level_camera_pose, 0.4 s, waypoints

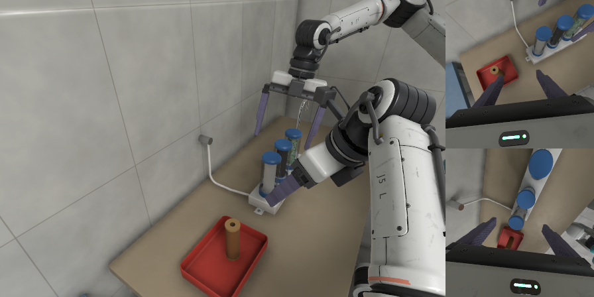R 154 329 582, -20 97 -11, 92 14 -37, 127. L 131 343 386, -29 86 42, 82 0 57, 90. Base. Camera 549, -1 53 85, 100 2 0
R539582395480597489592514463127 L533586346471586542582500557090 B500500500

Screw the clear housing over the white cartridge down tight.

R546578399461590478588528461128
